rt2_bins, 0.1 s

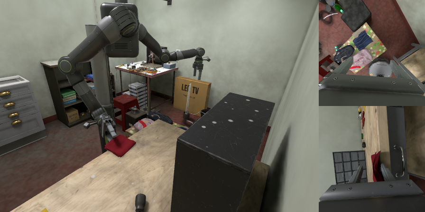R 5 -443 31, 45 -86 -24, -18 18 -97, 54. L 641 235 146, 0 0 -100, 0 -100 0, 110. Camera 132 -1117 534, 12 89 -44, 99 -12 3

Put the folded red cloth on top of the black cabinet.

0 129 128 128 128 128 128 223 128 128 128 128 128 128 0
